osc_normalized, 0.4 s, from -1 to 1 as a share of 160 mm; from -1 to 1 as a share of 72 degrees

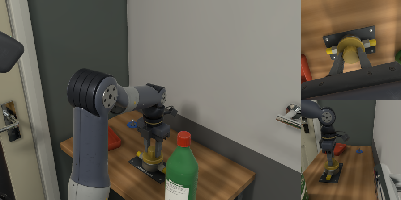R 438 41 74, 0 0 -100, -8 -100 0, 36. Camera -360 -497 809, 72 50 -48, 57 -82 1

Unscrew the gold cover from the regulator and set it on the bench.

[0.007, -0.001, 0.070, 0.000, 0.000, 0.000, 1.00]
